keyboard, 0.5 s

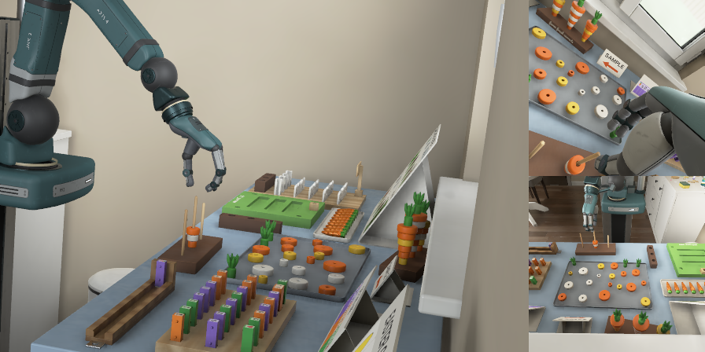R -96 353 1777, 1 100 0, 87 0 -49, 36, tips 15 21 124, 24 72 126, 6 72 125. Base. Camera 515, 2 18 98, 100 -10 0

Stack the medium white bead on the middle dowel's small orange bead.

> d101 f20 s29 q2 x1
